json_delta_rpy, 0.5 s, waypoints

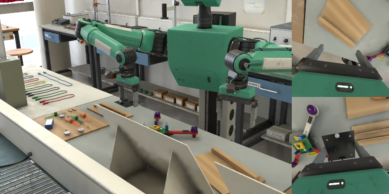R 475 -162 112, 0 -1 -100, -25 -97 1, 91. L 565 383 171, 0 0 -100, -3 -100 0, 110. Base. Camera 1688 825 680, -76 -56 -33, -58 81 -4

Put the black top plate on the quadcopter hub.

{"right": {"position": {"x": 51.2, "y": 163.9, "z": -3.7}, "rotation": {"roll": 0.4, "pitch": -0.2, "yaw": 0.0}, "grip": 0.74}, "left": {"position": {"x": -0.1, "y": 0.6, "z": -0.3}}}
